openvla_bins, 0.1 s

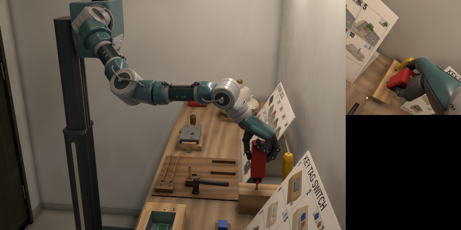R 255 122 1148, 1 94 34, 99 4 -14, 37, tips 15 20 124, 24 72 125, 6 72 125, -10 40 62, -20 39 55. Base. Camera 693, -2 -94 -35

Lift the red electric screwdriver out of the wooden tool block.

128 127 128 128 128 128 58 128 129 128 128 128 128 128 128 128 128 128 128 128 128 128 128 128 128
